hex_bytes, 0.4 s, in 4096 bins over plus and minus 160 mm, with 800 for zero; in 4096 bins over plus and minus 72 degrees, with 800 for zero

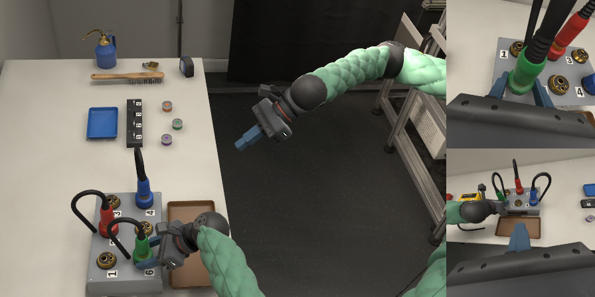R 110 872 885, -72 64 -26, -34 0 94, 0. L -116 1083 689, -76 64 6, 8 0 100, 49. Camera 1183, 5 71 70, 100 -8 0

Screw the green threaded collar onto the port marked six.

7FF805806800800800FFF7F780E80258C7F7A17A51
